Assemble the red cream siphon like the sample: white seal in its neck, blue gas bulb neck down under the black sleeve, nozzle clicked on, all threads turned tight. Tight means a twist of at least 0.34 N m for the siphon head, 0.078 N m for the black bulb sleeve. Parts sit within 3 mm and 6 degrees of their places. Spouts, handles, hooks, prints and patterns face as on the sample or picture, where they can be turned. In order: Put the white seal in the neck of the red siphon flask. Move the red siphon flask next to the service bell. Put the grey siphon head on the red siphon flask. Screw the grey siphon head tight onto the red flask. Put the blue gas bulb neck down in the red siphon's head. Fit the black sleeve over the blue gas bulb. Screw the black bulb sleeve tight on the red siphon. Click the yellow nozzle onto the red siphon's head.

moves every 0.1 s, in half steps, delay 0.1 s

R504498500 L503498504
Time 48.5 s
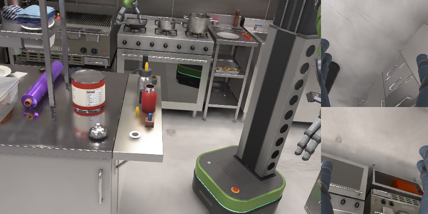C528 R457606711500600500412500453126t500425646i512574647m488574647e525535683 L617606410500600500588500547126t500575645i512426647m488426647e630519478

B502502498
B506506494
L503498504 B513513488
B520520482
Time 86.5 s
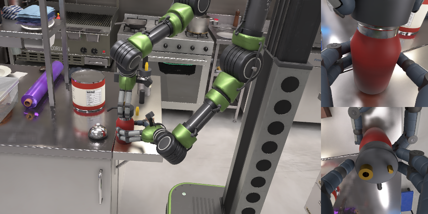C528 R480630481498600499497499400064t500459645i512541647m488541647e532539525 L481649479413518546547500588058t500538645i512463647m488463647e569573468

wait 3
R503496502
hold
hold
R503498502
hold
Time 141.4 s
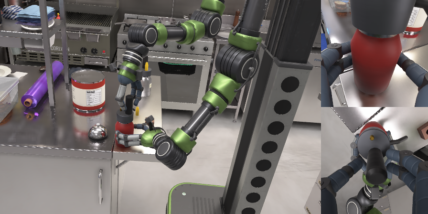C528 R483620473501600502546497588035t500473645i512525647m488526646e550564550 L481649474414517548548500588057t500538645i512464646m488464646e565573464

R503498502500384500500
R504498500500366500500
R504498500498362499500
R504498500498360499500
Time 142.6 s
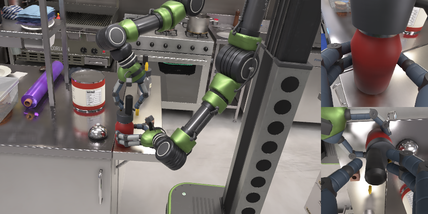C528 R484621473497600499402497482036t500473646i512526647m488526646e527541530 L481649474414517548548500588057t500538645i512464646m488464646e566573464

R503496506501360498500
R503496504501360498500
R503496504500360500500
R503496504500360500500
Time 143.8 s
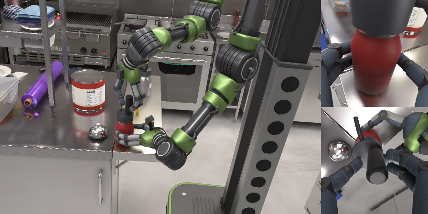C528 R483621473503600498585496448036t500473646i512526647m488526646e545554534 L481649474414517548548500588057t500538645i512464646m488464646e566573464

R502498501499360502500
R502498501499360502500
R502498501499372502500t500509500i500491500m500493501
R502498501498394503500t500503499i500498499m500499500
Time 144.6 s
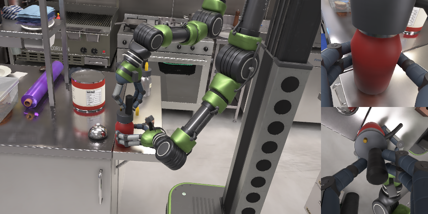C528 R483621472502600501579498562021t500482645i512519647m488520646e552564549 L481649474414517548548500588057t500538645i512464646m488464646e565573464

Rt500501500i500499500m500499500
Rt500507497i500493498m500495498
R503500504500504500500t500512495i500489497m500491497
R503500504500522500500t500510496i500492497m500493497
R503498504500546500500t500511496i500492497m500492497
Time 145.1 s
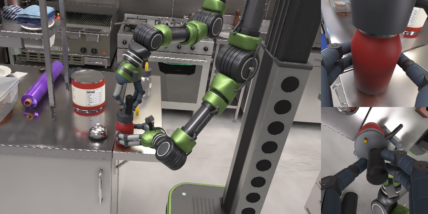C528 R483621473502600502578497562018t500483645i512517647m488518646e552564549 L481649474414517547548500588057t500538645i512464646m488464646e565573464

R503498504500582500500i500492497
R503498504500610500500
R503498504502628501500t500512496i500491497
R501498503502636501500t500513495m500492497
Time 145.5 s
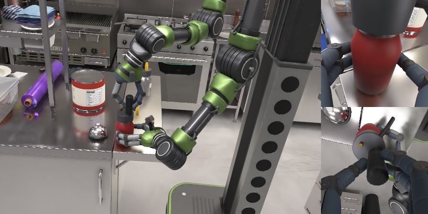C528 R483621473503600501596497529017t500483645i512517646m488517646e551563546 L481649474414517547548500588057t500538645i512464646m488464646e566573464

R501498503502638501500t500514494i500489496m500490497
R501498503501638503500t500515493i500488495m500489496
R503498504501638503500t500515494
R503498504502638501500t500514494
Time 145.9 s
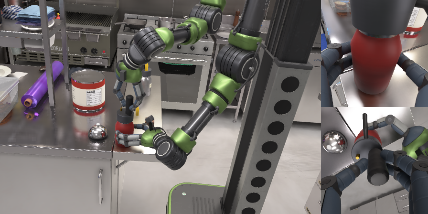C528 R483621473503600499588496453016t500484644i512517646m488518646e547556536 L481649474414517547548500588057t500538645i512464646m488464646e566573464

R505498503500638500500
R505498503500638500500
R503498502500638500500
R503496502501638498500
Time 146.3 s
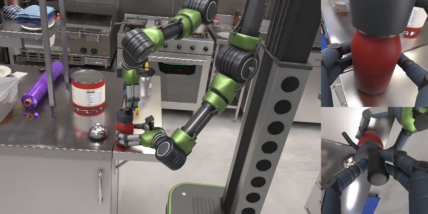C528 R484621473501600497529497404016t500484644i512517646m488517646e538545526 L481649474414517548548500588057t500538645i512464646m488464646e565573464

R503496502501638498500
R503496502501640498500
R504498500500640500500
R504498500498640499500
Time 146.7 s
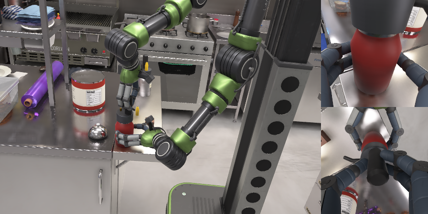C528 R484621473498600498453498412016t500484644i512517646m488517646e527530520 L481649474414517548548499588057t500538645i512464646m488464646e565573464

R504498500498640499500
R503498502497640501500
R503498502497640501500
R503498499497638501500
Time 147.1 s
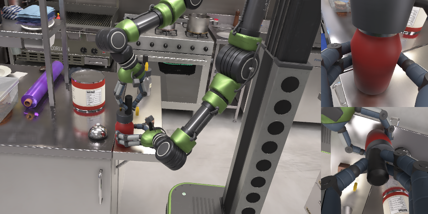C528 R484621473497600501404497472016t500484644i512517646m488517646e526536527 L481649474414517548548499588057t500538645i512464646m488464646e566573464

R501498498496638500500
R501498498496640500500
R501498498496640500500
R500498500497640501500
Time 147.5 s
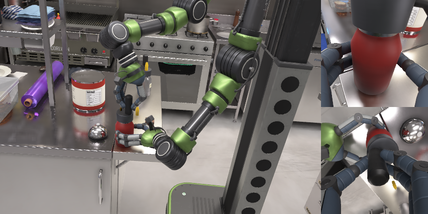C528 R484621473498600503412496548016t500484644i512517646m488517646e532550538 L481649474414517548548500588057t500538645i512464646m488464646e566573464

R500498500496640503500
R500498500496640503500
R500498500498640503500
R499498502498636503500t500511496i500491497m500492497
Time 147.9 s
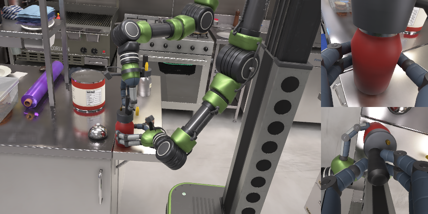C528 R484621473500600504473496596016t500484644i512517646m488517646e542559547 L481649474414517547548500588057t500538645i512464646m488464646e566573464

R498498499498618503500t500504499i500497499m500497499
R498498499495592504500t500499500i500501500m500501500
R498498499495558504500t500498500i500502500m500502500
Rt500497500i500504500m500503500
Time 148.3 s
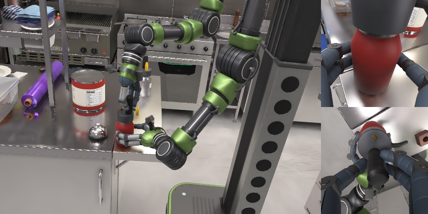C528 R483621473503600504541496591018t500483645i512517646m488518646e549563550 L481649474414517547548500588057t500538645i512464646m488464646e566573464

Rt500497500i500505500m500505500
Rt500493500i500506500m500506500
Rm500505501
Rt500495501i500503501
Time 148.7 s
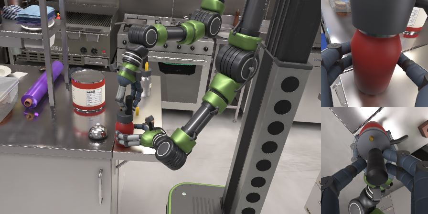C528 R483621472502600502552497585027t500478645i512522646m488522646e550564550 L481649474414517547548500588057t500538645i512464646m488464646e565573464

R503496502502492501500i500502501
R503498502503480499500m500501500
R503498502503452499500
R505498503503418499500
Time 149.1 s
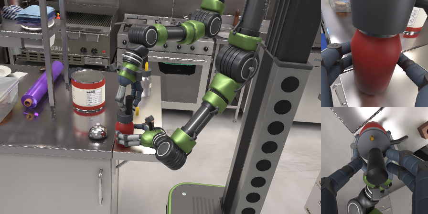C528 R483621472501600503549497587035t500473646i512525647m488525647e550564550 L481649474414517548548500588057t500538645i512464646m488464646e565573464

R505498503501388498500
R505496503500370500500
R503496502498364499500
R503496502498364499500
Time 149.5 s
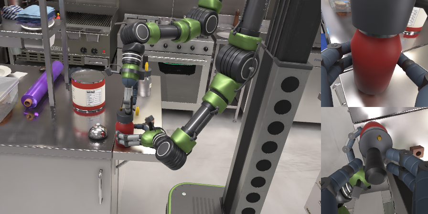C528 R484621473500600505497495600035t500473646i512526647m488526647e545561548 L481649474414517548548500588057t500538645i512464646m488464646e565573464

R504496500498364499500
R503498502498364499500
R503498502499364497500
R503498504499364497500
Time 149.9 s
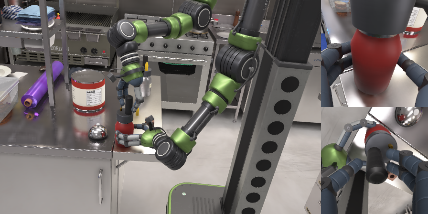C528 R484621473496600503427495568035t500473646i512526647m488526647e536554542 L481649474414517548548500588057t500538645i512464646m488464646e565573464

R504496505501364498500
R504496505501364498500
R504496505501364498500
R503496504501364498500
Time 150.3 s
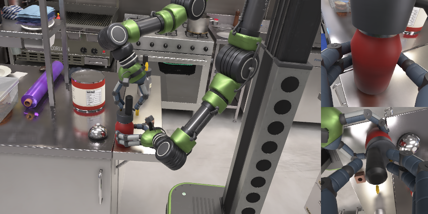C528 R484621473495600500400495497035t500473646i512526647m488526647e529543532 L481649474414517548548500588057t500538645i512464646m488464646e566573464

R504496505501364498500
R503496504500364500500
R504496505501376498500t500509500i500491500m500492500
R504496505501396498500t500503499i500498499m500498499
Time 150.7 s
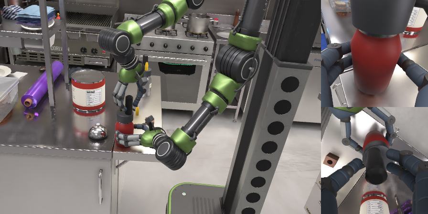C528 R484621473497600497431496428035t500473646i512526647m488526647e527533523 L481649474414517548548500588057t500538645i512464646m488464646e566573464

R504496505501428498500t500508497i500493498m500494498
R504496505500460500500t500505500i500494500m500495500
Rt500503501i500496501m500497501
R503498504t500499501i500497500m500498501
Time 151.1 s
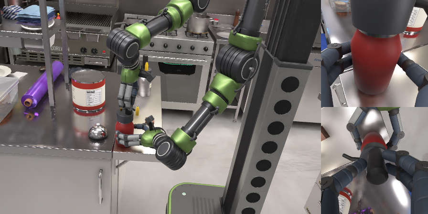C528 R484621473500600497473497404021t500481644i512519646m488520645e531536522 L481649474414517548548500588057t500538645i512464646m488464646e566573464

Rt500497500i500501499m500496500
Rt500507498i500494498m500496499
R503498504500502500500t500512496i500491497m500493497
R503498502500518500500
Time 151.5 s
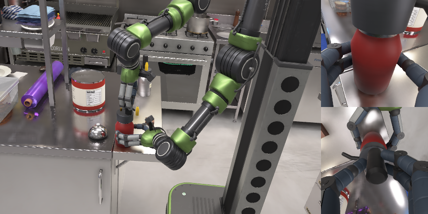C528 R484621473499600497474496403018t500482645i512517646m488517646e531537523 L481649474414517547548500588057t500538645i512464646m488464646e566573464

R503498502500538500500t500510496i500490497m500492497
R503498502499568502500
R503498502499592502500
R505498503500608500500t500511496i500490497m500491497
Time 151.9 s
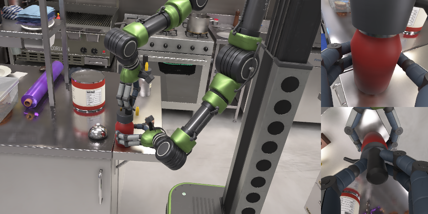C528 R484621473498600497452496412016t500483644i512516646m488516646e529534522 L481649474414517548548500588057t500538645i512464646m488464646e566573464

R506498501500614500500t500513495i500489496m500490497
R503498502500616500500t500515494i500489496m500489496
R503498504500500500500m500487495 L502496501500500500500
Ri500494498m500485494
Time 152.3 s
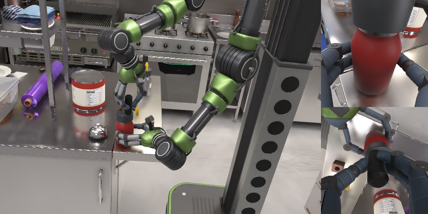C528 R484621473496600499410496457014t500484644i512511645m488519646e527535525 L481649474414517548549500587057t500538645i512464646m488464646e565573464

Rm500484494
hold
hold
R503498504500500500500
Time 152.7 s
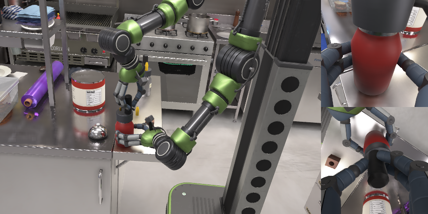C528 R484621473497600498422496438014t500484644i512512645m488519646e526533524 L481649474414517548548500587057t500538645i512464646m488464646e566573464

R504498505500506500500
R504498505500514500500
R503498504500522500500
R503498504500526500500
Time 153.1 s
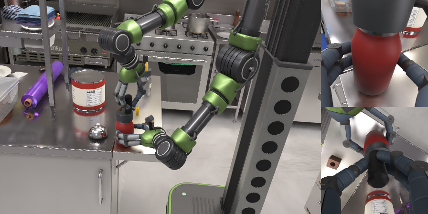C528 R484621473497600498419496441014t500484644i512512645m488519646e526534524 L481649474414517548548500588057t500538645i512464646m488464646e566573464

R503498504500530500500
R503498504500530500500
R503498504500524500500
R503498504500492500500 L502496501500500500500
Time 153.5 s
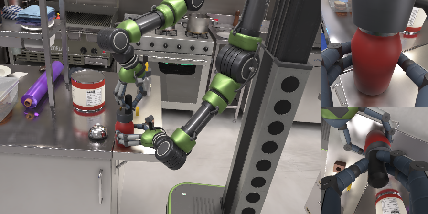C528 R484621473496600499411496455014t500484644i512511645m488519646e526535525 L481649474414517548549500587057t500538645i512464646m488464646e566573464

hold
hold
hold
hold
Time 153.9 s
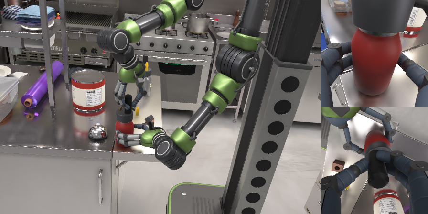C528 R484621473496600499413496450014t500484644i512512645m488519646e526535525 L481649474414518548549500587057t500538645i512464646m488464646e566573464

Rt500507497i500497499m500490497
R503498504500504500500t500501500i500499500m500499500
R503496504500514500500t500499500i500501500m500501500
R503496502500528500500t500498500i500503500m500503500
R503492502500550500500t500497500i500504500m500503500
R503486502499570502500t500492501i500511501m500507500
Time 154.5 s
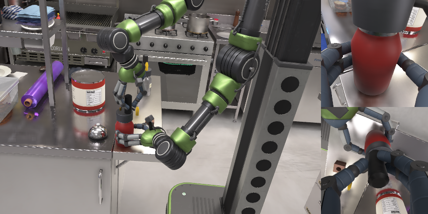C528 R484621473496600499410496456017t500483644i512513645m488522647e526535525 L481649474414518548549500587057t500538645i512464646m488464646e566573465

R503476502499586502500i500513501 L503500502
R503468502498594499500t500494501i500512501m500503500 L503502504
R503458502498598499500t500496500i500505500 L503502504
R503452502498598499500i500501500m500499500
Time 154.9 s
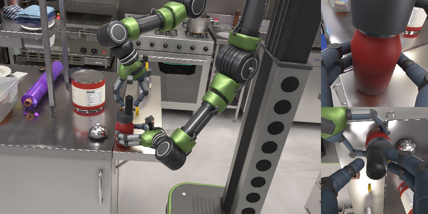C528 R484618473496600501400496498034t500475645i512525646m488527647e529543532 L481649474414517548549500587057t500538645i512464646m488464646e566573464

R504444500500596500500
R504442505500590500500
R506446522500572500500
R512458544498554499500t500503500i500497500m500496500
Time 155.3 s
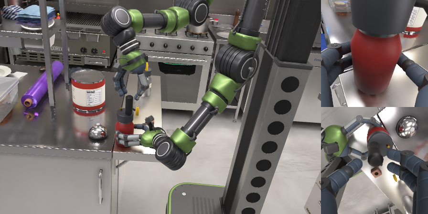C528 R484609472497600503414496551037t500473645i512526646m488527647e534551539 L481649474414517548549500587057t500538645i512464646m488464646e565573464

R518492574498544499500t500504500i500496500m500495500
R521526598498546499500t500504500m500495500
R518556613498550499500t500504500i500496500m500495500
R513568617497554498500t500504500i500496500m500495500
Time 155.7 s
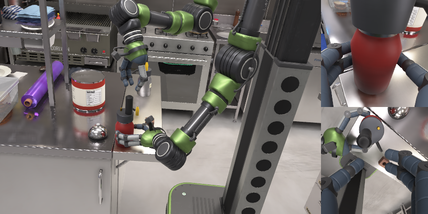C528 R486606482498600503433497574030t500476645i512523646m488522647e541560550 L481649474414517548549500587057t500538645i512464646m488464646e565573464

R509574615497558498500t500504500
R508576614498560499500t500500501i500501500m500499500
R505578610498560499500t500504499i500497500m500496499
R502582608500558500500t500501500i500498500m500499500
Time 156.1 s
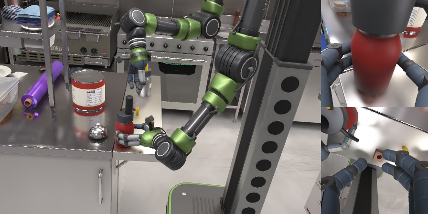C528 R488618501500600501460499592022t500480645i512520646m488518647e553568564 L481649474414517548549500587057t500538645i512464646m488464646e565573464

R500586603499556502500t500505498i500497499m500496499
R500586596499552502500t500500501i500499501m500501501
R501580581499544502500t500499501
R501570564499534502500i500500501
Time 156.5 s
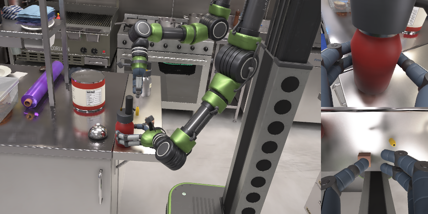C528 R488632518500600500492500600017t500483644i512518646m488516646e564572574 L481649474414517548549500587057t500538645i512464646m488464646e565573464

R503554545500524500500m500501500
R502540529500516500500
R501522514
hold
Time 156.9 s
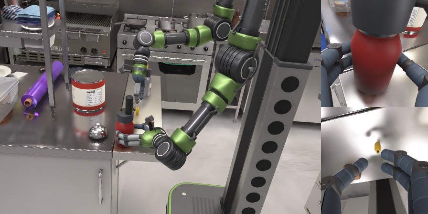C528 R488642527501600500509500600019t500481646i512518647m488517647e568573577 L481649474414517548549500587057t500538645i512464646m488464646e565573464

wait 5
R503498499
hold
hold
hold
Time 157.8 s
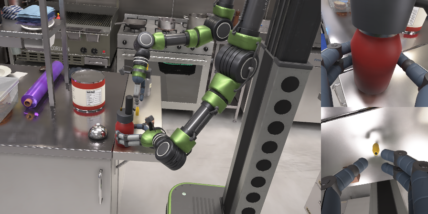C528 R488644528501600500510500599019t500481646i512518647m488517647e569573577 L481649474414517548549500587057t500538645i512464646m488464646e565573464

R500518500
R500534500
R500548500
R500548500499500502500
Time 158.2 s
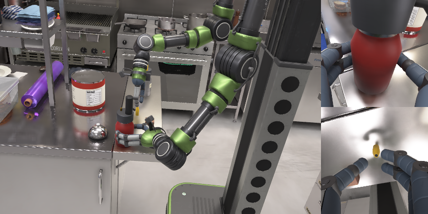C528 R488647528501600500510500599019t500481646i512518647m488518647e568573577 L481649474414517548549500587057t500538645i512464646m488464646e565573464

R500542500
R502534501t500505500i500495500m500495500
R502522501i500494500
Rt500506500i500494500m500494500
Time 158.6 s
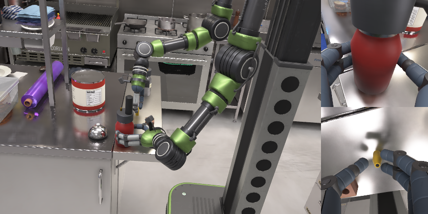C528 R488654527500600500510500599015t500483646i512516647m488516647e566572576 L481649474414517548549500587057t500538645i512464646m488464646e565573464

R502504501t500506500i500494500m500494500
Rt500506500i500494500m500494500
Rt500501499i500498499m500498499
Rt500505497i500495497m500496497
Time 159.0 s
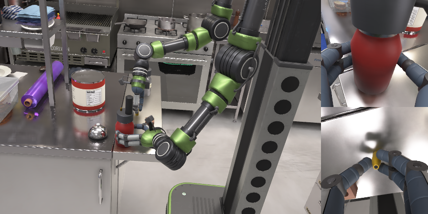C528 R488655527500600500510500599006t500488646i512511648m488511648e566572576 L481649474414517548549500587057t500538645i512464646m488464646e565573464

Rt500510495i500492496m500492496
Rt500514494i500490496m500490496
R503488499t500513494
R501468498t500512495
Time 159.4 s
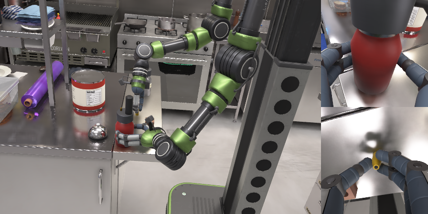C528 R488655527500600500510500599003t500490645i512510646m488510646e566572576 L481649474414517548549500587057t500538645i512464646m488464646e565573464

R499442486502500501500t500511495i500490496
R492418466
R484404438504500500500
R478400417
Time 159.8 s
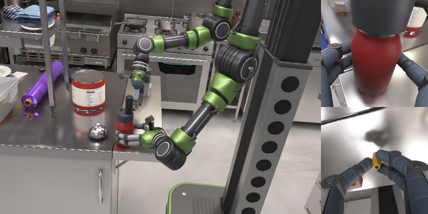C528 R487645524500600500510500599003t500490645i512510647m488510646e567573576 L481649474414517548549500587057t500538645i512464646m488464646e565573464

R472402402505500498500
R471406395505500498500
R472408390505500498500
R475412388505500498500
